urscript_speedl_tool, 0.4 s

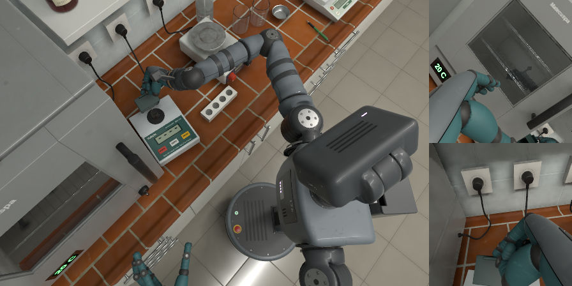R -225 799 456, -60 75 -28, -43 0 90, 0, tips 21 44 80, 17 49 125, 6 44 75, -10 40 66, -22 39 60. L -112 676 -32, -19 1 98, 98 5 18, 96, tips 15 12 123, 21 -106 124, 4 -106 125, -13 -107 122, -28 -104 102. Camera 958, 1 94 33, 100 -1 0

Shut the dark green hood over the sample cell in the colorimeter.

speedl(in_tool([-0.050, -0.141, 0.020, 0.00, 0.00, 0.00]), a=5) # right
rq_move(255) # right
set_thumb([0.000, 0.000, 0.000]) # right
set_index([0.000, 0.000, 0.000]) # right
set_middle([0.000, 0.000, 0.000]) # right
set_ring([0.000, 0.000, 0.000]) # right
set_little([0.000, 0.000, 0.000]) # right
speedl(in_tool([0.000, 0.000, -0.001, 0.00, 0.00, 0.00]), a=5) # left
rq_move(0) # left
set_thumb([0.000, 0.000, 0.000]) # left
set_index([0.000, 0.000, 0.000]) # left
set_middle([0.000, 0.000, 0.000]) # left
set_ring([0.000, 0.000, 0.000]) # left
set_little([0.000, 0.000, 0.000]) # left
